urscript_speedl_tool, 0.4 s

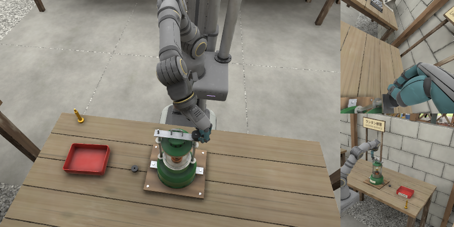R 75 575 354, -1 100 1, 67 2 -74, 0, tips 23 42 98, 17 48 104, 4 52 105. Base. Camera 868, -2 80 60, 100 2 0

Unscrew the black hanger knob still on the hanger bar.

speedl(in_tool([0.001, -0.002, -0.005, 0.00, -0.01, -1.29]), a=5)
rq_move(240)
set_thumb([-0.004, -0.015, 0.007])
set_index([0.000, 0.008, 0.007])
set_middle([-0.001, 0.000, 0.001])
set_base([-0.001, 0.000, -0.001])
